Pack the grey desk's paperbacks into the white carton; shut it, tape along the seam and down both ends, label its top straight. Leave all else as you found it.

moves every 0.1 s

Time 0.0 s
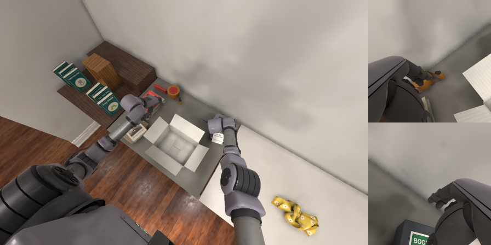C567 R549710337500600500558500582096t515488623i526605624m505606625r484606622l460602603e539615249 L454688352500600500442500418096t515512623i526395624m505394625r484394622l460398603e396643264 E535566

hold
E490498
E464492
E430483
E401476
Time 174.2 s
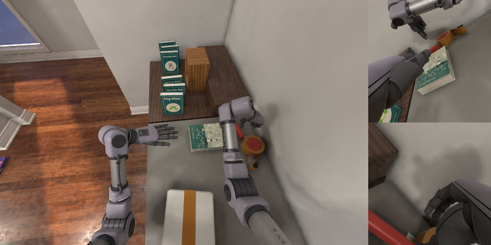C558 R582657341504600493595498532047t515516624i523578625m505578625r489540566l473538559e546634260 L467656314522597508408524468029t556396575i530357597m505347602r480356597l456377585e440651235 E500558

Lt515514508i499507508m500505504r501505505
Lt522542526i498515515m500518514r504539523l503514512
Lt506571542i496530523m500529519r508585511l512554518
Lt466589543i497530520m500538517r508593473l517580492
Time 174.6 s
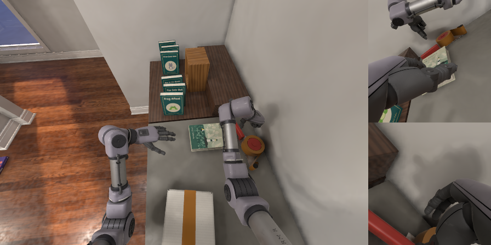C558 R582657341504600493595498532047t515516624i523578625m505578625r489540566l473538559e546634260 L467656314522597508408524468058t574448608i528379617m505370619r486421618l464414606e440651235 E500558

Lt442577525m500527510r505562448l513567460
Lt454547507i499510505m500517504r501521462l505530457
Lt478523497
Lt489508497r500500494l500500494
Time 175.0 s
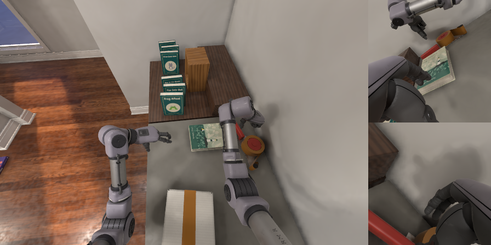C558 R582657341504600493595498532047t515516624i523578625m505578625r489540566l473538559e546634260 L467656314522597508408524468096t521511624i526395625m505393625r489460571l473463561e440651235 E500558

R500499500 L500499500l500500498
R500493500e500493499 L500493500t495501500e500493500
R500484500e500485499 L500484500e500484500
R500476501e500478500 L500476501e500478501
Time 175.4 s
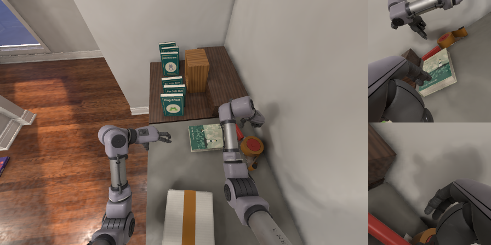C558 R582656341504600493595498532047t515516624i523578625m505578625r489540566l473538559e546635260 L467656314522597508408524468096t515512623i526396625m505393625r489460566l473463560e440652235 E500558

R500473500e500477501 L500473500e500477502
R500475500e500478500 L500475500e500478501
R500478500e500478499 L500478500e500478500
R500485500e500480498 L500486500e500479497
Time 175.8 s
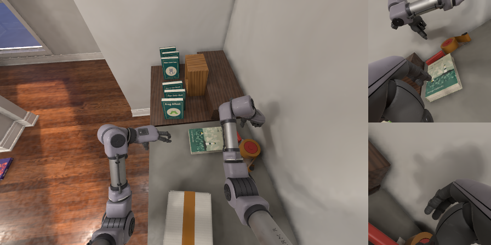C558 R582655341504600493595498532047t515516624i523578625m505578625r489540566l473538559e546635260 L467655314522597508408524468096t515512623i526396625m505393625r489460566l473463560e440652236 E500558

R500494500 L500494500
hold
hold
hold
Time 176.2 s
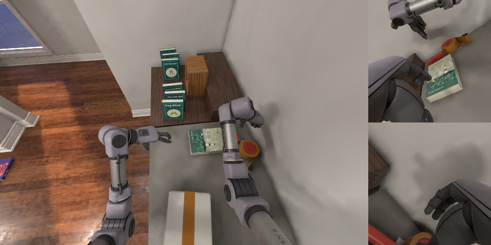C558 R582657341504600493595498532047t515516624i523578625m505578625r489540566l473538559e546634260 L467656314522597508408524468096t515512623i526396625m505393625r489460566l473463560e440651235 E500558

hold
B499501500
B495505497
B488511494
